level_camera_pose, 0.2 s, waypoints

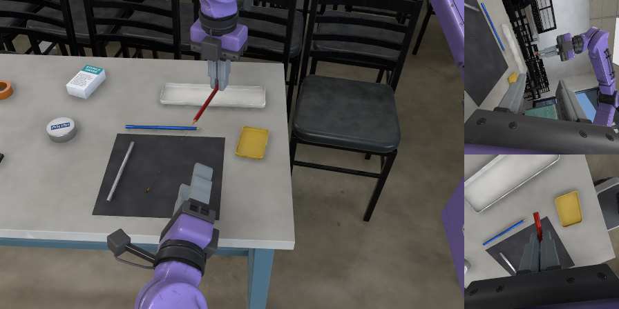R -19 546 710, 0 100 -1, 93 0 -37, 6. L -52 542 445, 9 0 100, 43 -90 -4, 50. Camera 693, 1 73 68, 100 -1 0
R495636428500600499593500463006 L487636361509500600543410496050

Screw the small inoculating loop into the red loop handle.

R501643442500600500566500425000 L486636352509500600543410496050
